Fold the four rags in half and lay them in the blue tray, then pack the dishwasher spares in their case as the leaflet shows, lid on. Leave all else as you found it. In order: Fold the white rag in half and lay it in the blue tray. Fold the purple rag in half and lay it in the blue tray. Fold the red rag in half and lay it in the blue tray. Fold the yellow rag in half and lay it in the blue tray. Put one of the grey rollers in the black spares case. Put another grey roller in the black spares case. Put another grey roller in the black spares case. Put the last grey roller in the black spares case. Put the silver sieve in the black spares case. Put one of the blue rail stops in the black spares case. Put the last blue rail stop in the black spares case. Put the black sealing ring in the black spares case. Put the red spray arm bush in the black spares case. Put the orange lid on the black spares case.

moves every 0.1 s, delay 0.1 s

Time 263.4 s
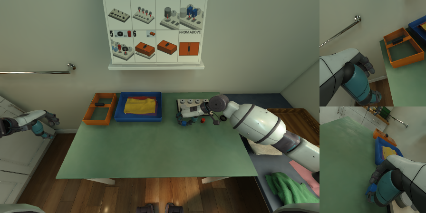C552 R540661347491600502403491521025t522536653i530582654m506581655e646602260 L362630318500600500526500404056t522481654i530404655m506404655e333502212 E500552

R500488500
R501484501500503500500
R502482503500505500500
R504481505500508500500
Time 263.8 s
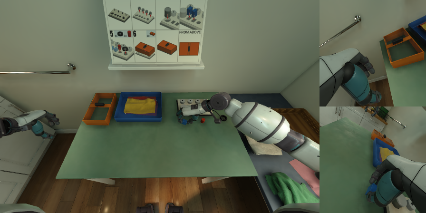C552 R541655347492600502404491526025t522536653i530582654m506581655e648600260 L362630318500600500526500404056t522481654i530404655m506404655e333502212 E500552

R505481506500511500500
R505484507500514500500
R505488508500514500500
R506492508500514500500
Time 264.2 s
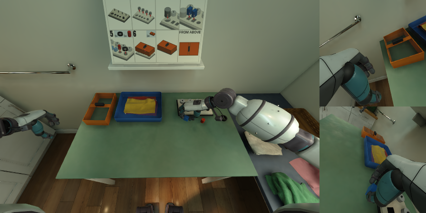C552 R543648350492600503410491542025t522536653i530582654m506581655e650597259 L362630319500600500526500404056t522481654i530404655m506404655e333502212 E500552

R506494509500514500500
R505495509501514500500
R505496510501514499500
R505497511501514499500
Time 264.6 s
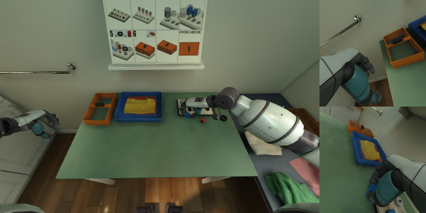C552 R545646354493600505420491560025t522536653i530582654m506581655e651597257 L362630318500600500526500404056t522481654i530404655m506404655e333502212 E500552

R505498511500514500500
R506498511500514500500
R506499511500514500500
R506499511501514499500
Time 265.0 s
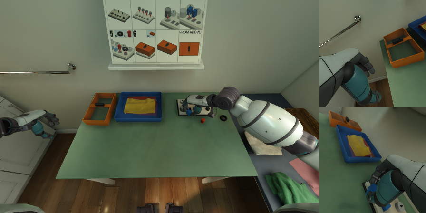C552 R547645359494600506434491574025t522536653i530582654m506581655e649600256 L362630318500600500526500404056t522481654i530404655m506404655e333502212 E500552

R506500512501514499500
R505500512501514499500
R505500512500514500500
R505500512500515500500
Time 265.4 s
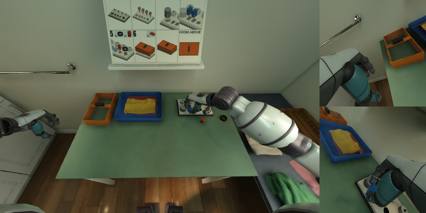C552 R550645364495600507450491586025t522536653i530582654m506581655e646604256 L362630318500600500526500404056t522481654i530404655m506404655e333502212 E500552

R505500512501515499500
R505501512501514499500
R504500513500514499500
R504502515500514499500
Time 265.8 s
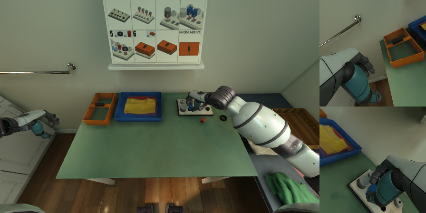C552 R552645369497600508469491595025t522536653i530582654m506581655e642610258 L362630319500600500526500404056t522481654i530404655m506404655e333502212 E500552

R502503516500513499500t499507499
R502508515500511499500
R500511512501509499500
R500515507501505499500
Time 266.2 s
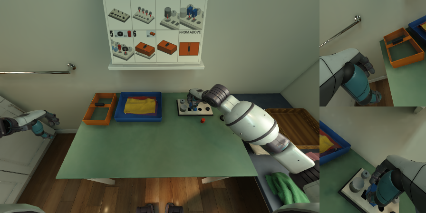C552 R553648375498600508485492599025t521536654i530582654m506581655e635615260 L362630318500600500526500404056t522481654i530404655m506404655e333502212 E500552

R500515502
R500514500
R499512499500500500500e499501498
R500508500
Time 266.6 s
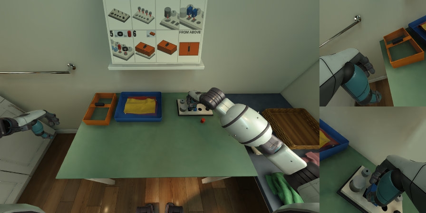C552 R553653376499600508486492599025t521536654i530582654m506581655e634617259 L362630319500600500526500404056t522481654i530404655m506404655e333502212 E500552

R500505500
hold
R500501500
hold
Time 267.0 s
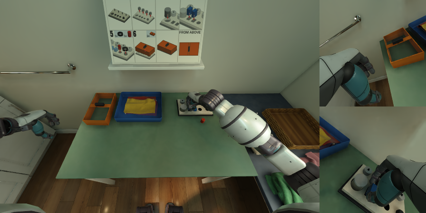C552 R553655376499600509487491599025t521536654i530582654m506581655e634617259 L362630319500600500526500404056t522481654i530404655m506404655e333502212 E500552

hold
R500500501500501500500
R499500501499502500500
R499501501498502499500
R500501501498502499500
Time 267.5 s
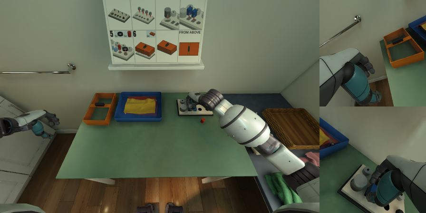C552 R553655376499600507489493599025t521536654i530582654m506581655e633618260 L362630319500600500526500404056t522481654i530404655m506404655e333502212 E500552

R500503501
R500504500
R500504500
R500504500
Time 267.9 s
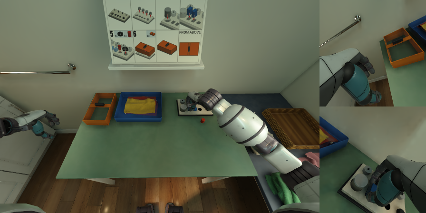C552 R553656376500600506490494599025t521536654i530582654m506581655e632619260 L362630319500600500526500404056t522481654i530404655m506404655e333502212 E500552

hold
hold
hold
R500502500
R500504500
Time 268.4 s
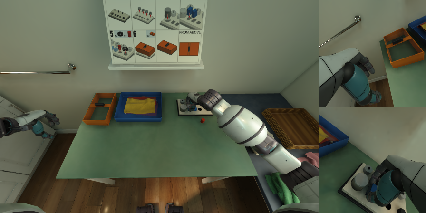C552 R553657376500600506490494599025t521536654i530582654m506581655e632619260 L362630319500600500526500404056t522481654i530404655m506404655e333502212 E500552

R500505500
R500503500
R500502500
hold
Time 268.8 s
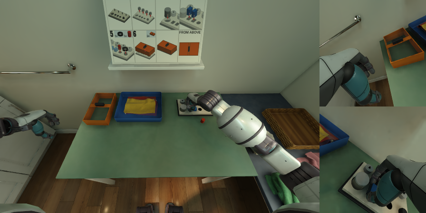C552 R553659376500600506489494599025t521536654i530582654m506581655e631619260 L362630319500600500526500404056t522481654i530404655m506404655e333502212 E500552

hold
hold
Rt500504499i500498500m500498499
Rt501500500i500499500m500499500
Rt500499500i500501500m500501500
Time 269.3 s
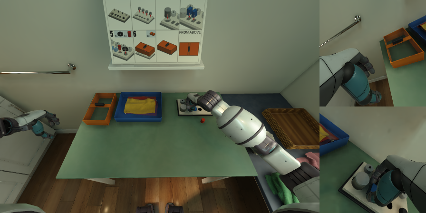C552 R553659376500600506490494599026t522535654i530582655m506581655e631619260 L362630319500600500526500404056t522481654i530404655m506404655e333502212 E500552

hold
Rt500499500i500501500m500502500
Ri500502500m500502500
Rt500497500i500503500m500503500
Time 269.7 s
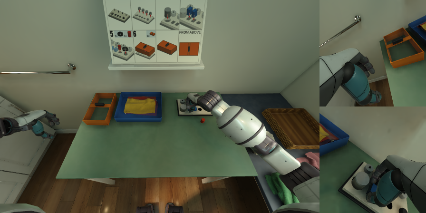C552 R553659376500600506490494599029t522534654i530583655m506583655e631619260 L362630319500600500526500404056t522481654i530404655m506404655e333502212 E500552

Ri500502500
Rt500497500m500501500
Rt500499500i500499500
hold
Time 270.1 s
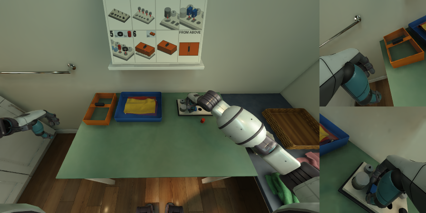C552 R553659376500600506490494599034t522531654i530585655m506585655e631619260 L362630319500600500526500404056t522481654i530404655m506404655e333502212 E500552

R500499500
hold
hold
R500496500t500501499
R501490500
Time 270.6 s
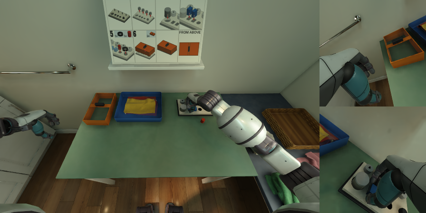C552 R553658376500600506490494599033t522531654i530585654m506585655e632619260 L362630319500600500526500404056t522481654i530404655m506404655e333502212 E500552

R503482500500499500500
R507477499499498500500
R514476497499496500500
R522480497499494500500
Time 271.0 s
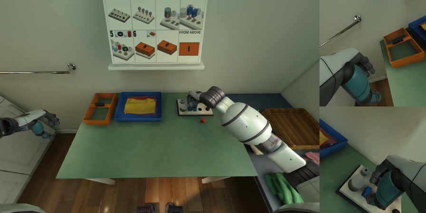C552 R556650376500600506487494599033t522532653i530585654m506585655e635615261 L362630319500600500526500404056t522481654i530404655m506404655e333502212 E500552

R527487495499492501500
R530494494499491501500
R531498493500490500500e529470484
R531499492499489500500e528469484
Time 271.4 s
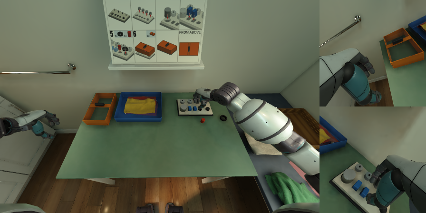C552 R567646374499600506474495596033t522532653i530585654m506585655e646604256 L362630319500600500526500404056t522481654i530404655m506404655e333502212 E500552

R531500491499489501500e525470484
R531501491499490501500e523471483
R531501491499490500500
R531500491500490500500
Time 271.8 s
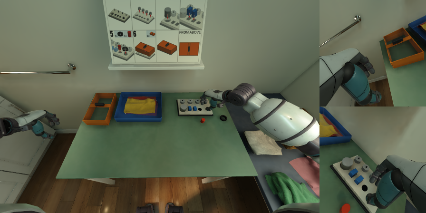C552 R580646370499600504460496591033t522532653i530585654m506585655e656592249 L362630319500600500526500404056t522481654i530404655m506404655e333502212 E500552

R530502491499489501500
R530503491499489501500
R530504491499490500500
R530506491499490500500
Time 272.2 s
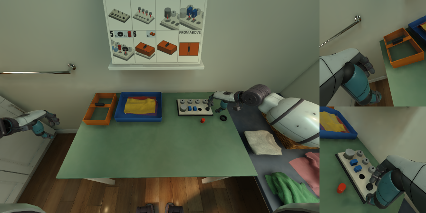C552 R592647366498600504446496584033t522532653i530585654m506585655e662581244 L362631319500600500526500404056t522481654i530404655m506404655e333502212 E500552

R529508491499490500500
R529510491500490500500
R526512492500491501500
R523513493499492501500
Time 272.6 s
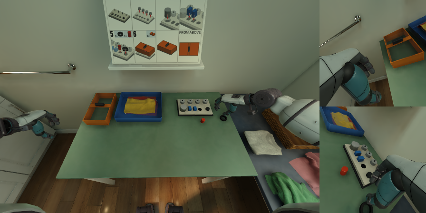C552 R604651363498600504435496576033t522532653i530585654m506585655e665575240 L362631319500600500526500404056t522481654i530404655m506404655e333502212 E500552

R518513495499494500500
R514512497500496500500
R510510497500497500500
R507509497500497500500
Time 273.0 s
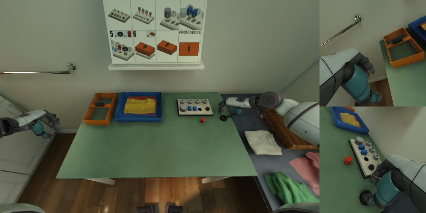C552 R610656361497600503430496571033t522532653i530585654m506585655e666576239 L362631319500600500526500404056t522481654i530404655m506404655e333502212 E500552

R504505499
hold
hold
R500500500
hold
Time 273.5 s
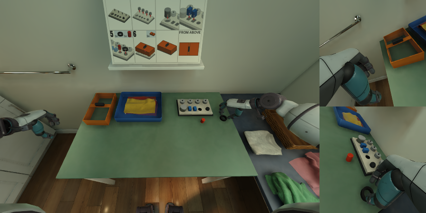C552 R611658361497600503429496570033t522532653i530585654m506585655e665576239 L362631319500600500526500404056t522481654i530404655m506404655e333502212 E500552

Rt500496500i500504500m500504499
R500502500t500492500i500507500m500507499
R500503500t500489500i500510500m500510500
R500505499t500490500i500510500m500509500
R500505500
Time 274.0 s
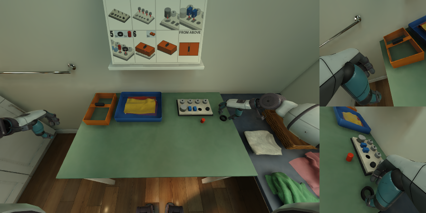C552 R611658361497600503429496570051t522522653i530594655m506594654e665577239 L362631319500600500526500404056t522481654i530404655m506404655e333502212 E500552

R500507500i500503500m500503500
R500507500
R500508499
R500508499
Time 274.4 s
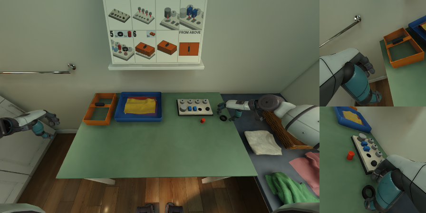C552 R611661361497600503429496570059t521518653i530598655m506598654e665578239 L362631319500600500526500404056t522481654i530404655m506404655e333502212 E500552

R500508500
R500507500
R500507500
R500505500
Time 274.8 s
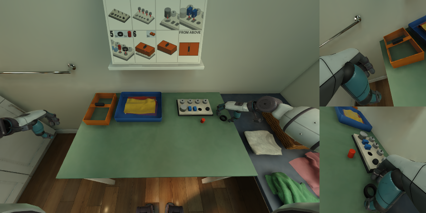C552 R611664360497600503429496570060t521518653i530598655m506598654e664580239 L362631319500600500526500404056t522481654i530404655m506404655e333502212 E500552

R500504500
hold
hold
Rt500502500i500498500m500499500
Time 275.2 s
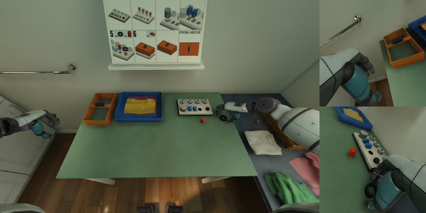C552 R611665361498600503429496570059t521518653i530598655m506598654e664581239 L362631319500600500526500404056t522481654i530404655m506404655e333502212 E500552

Rt500506500i500495500m500495500
Rt500509500i500492500m500492500
R499501500500500500500t500512500i500490500m500490500
Rt500511500i500489500m500489500
Rt500509500i500495500m500495500
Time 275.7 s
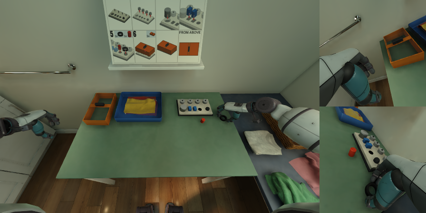C552 R611665360498600502429497570040t521526653i530586655m506587654e664581239 L362631319500600500526500404056t522481654i530404655m506404655e333502212 E500552

Rt500499500i500499500m500501500
Rt501503499i500499499m500500499
Rt501507498i500496499m500498499
Rt501509498i500495499m500497499
hold
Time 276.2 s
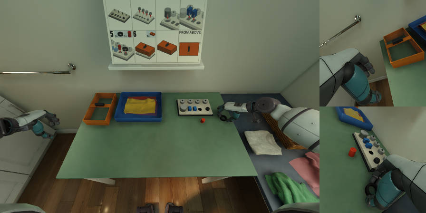C552 R611666360498600502429497570037t521528653i530585654m506586654e664581239 L362631319500600500526500404056t522481654i530404655m506404655e333502212 E500552

Rt501509499i500495499m500497500
hold
Rm500497499
Rt501509499i499494499m500496499
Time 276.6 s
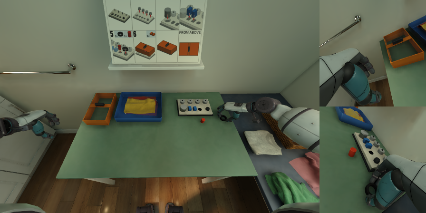C552 R611665360498600503429497570036t521529653i530584654m506585654e664581239 L362631319500600500526500404056t522481654i530404655m506404655e333502212 E500552

hold
hold
hold
Rt500510498
hold
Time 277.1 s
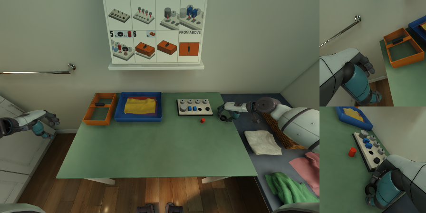C552 R611665360498600503429497570034t521529653i529583654m506584654e664581239 L362631319500600500526500404056t522481654i530404655m506404655e333502212 E500552

hold
R500499500t500508498
R500496500t500508499
R500493501t500507499
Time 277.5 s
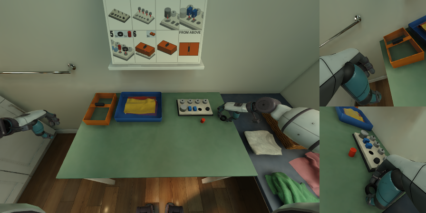C552 R611665360498600503429497570033t521530653i529583654m506584654e664580239 L362631319500600500526500404056t522481654i530404655m506404655e333502212 E500552

R500491501t500506499i500496499
R499488501
R498486501
R496484503
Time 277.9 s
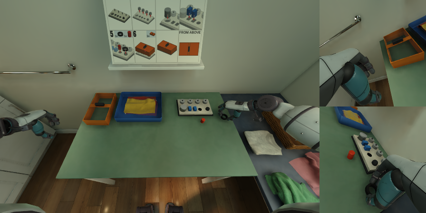C552 R611660361498600503429496570033t521529653i529583654m506584654e665578239 L362630319500600500526500404056t522481654i530404655m506404655e333502212 E500552

R493483504i500497500
R491483506
R489485507
R487488509500499500500
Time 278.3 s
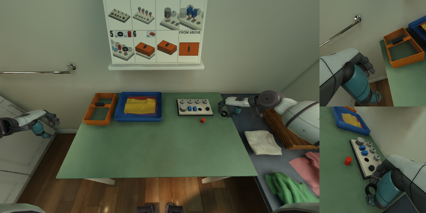C552 R607654363498600503429496570034t521529653i529583655m506584654e665577241 L362631319500600500526500404056t522481654i530404655m506404655e333502212 E500552

R485491510
R484494510500499500500t500506499
R483495511
R484496511500499500500
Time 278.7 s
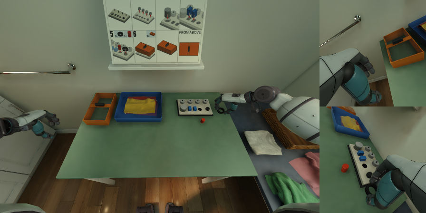C552 R601650367498600503428496569034t521529653i529583655m506584654e662581245 L362630319500600500526500404056t522481654i530404655m506404655e333502212 E500552

R483498511
R483499511500499500500e493509514
R482499511
R484499511
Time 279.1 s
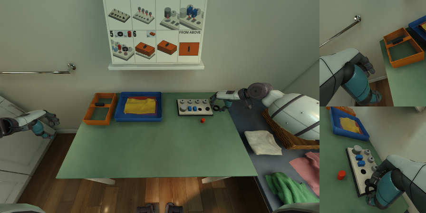C552 R594649371498600503427497568034t521529653i529583655m506584654e659585251 L362630318500600500526500404056t522481654i530404655m506404655e333502212 E500552

R483501510500499500500
R485503509
R486504508
R491506507
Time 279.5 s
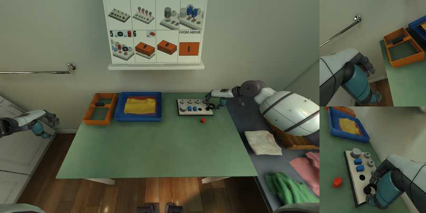C552 R587650375498600502426497568034t521529653i529583655m506584654e655590255 L362630319500600500526500404056t522481654i530404655m506404655e333502212 E500552

R494509505
R497510502
R498508500
R498506500
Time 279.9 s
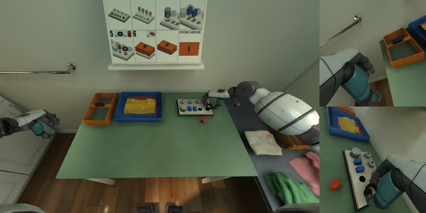C552 R586654376498600502426497568034t521529653i529583655m506584654e653592257 L362630319500600500526500404056t522481654i530404655m506404655e333502212 E500552

R499505500
hold
hold
hold
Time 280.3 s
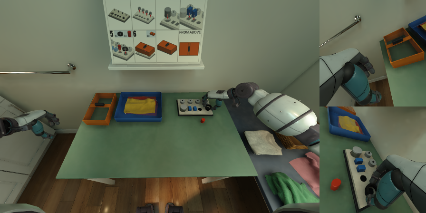C552 R585655377498600502426497568034t521529653i529583655m506584654e653593257 L362630319500600500526500404056t522481654i530404655m506404655e333502212 E500552

hold
R500500500499500501500
R500502500
R500503500499500500500
R501503499499500500500
R501503500
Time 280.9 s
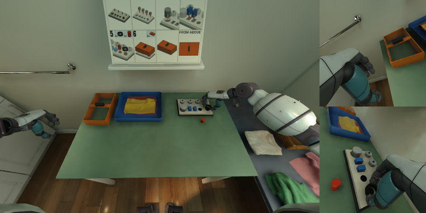C552 R585656376497600501426497568034t521529653i529583655m506584654e653593257 L362630319500600500526500404056t522481654i530404655m506404655e333502212 E500552

R500503500
R499504500
R500503500
R500503500
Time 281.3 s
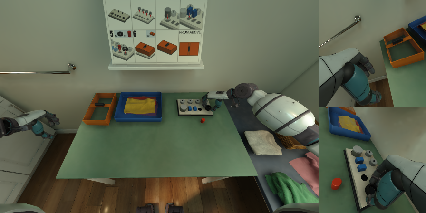C552 R585657376497600501426497568034t521529653i529583655m506584654e652594257 L362630319500600500526500404056t522481654i530404655m506404655e333502212 E500552

R500502500
hold
hold
hold
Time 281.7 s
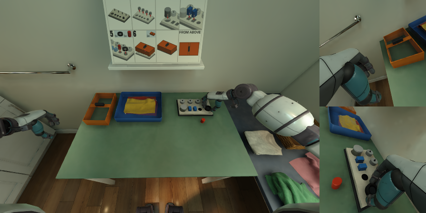C552 R585658376497600501426497568036t521528653i530584655m505585654e652594257 L362630319500600500526500404056t522481654i530404655m506404655e333502212 E500552

R500501500
R500503500
R500504500
R500504500
R500503500
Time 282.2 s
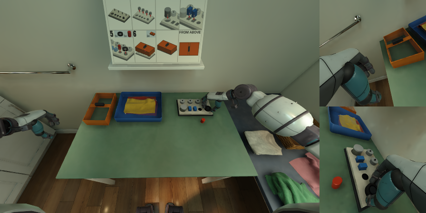C552 R585659376497600501426497568037t520527653i530584655m505585654e652595257 L362630319500600500526500404056t522481654i530404655m506404655e333502212 E500552

R500502500
R500502500
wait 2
Rt500504500i500498500m500499500
R500501500t500501500i500500501m500500501
Rt500499500i500501500m500501500
hold
